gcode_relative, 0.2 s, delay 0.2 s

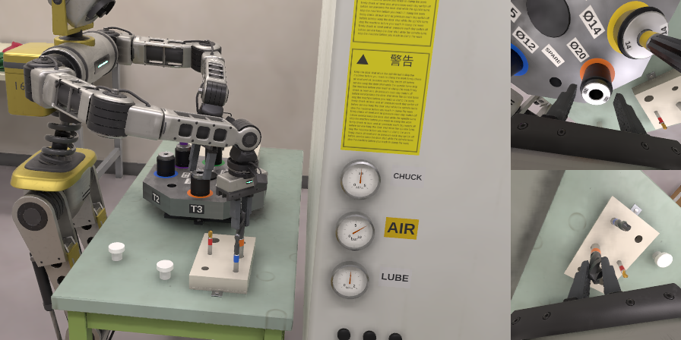R 527 -307 125, 0 0 -100, -68 -73 0, 18. L 388 -70 148, -15 -14 -98, 68 -73 0, 60. Base. Camera 668 -1637 767, -8 93 -36, 99 10 5

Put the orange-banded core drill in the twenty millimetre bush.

T1 G91 G1 X-3.3 Y4.3 Z27.1 A0.0 B0.0 C0.0 S0.2
T2 G91 G1 X-0.4 Y3.2 Z17.3
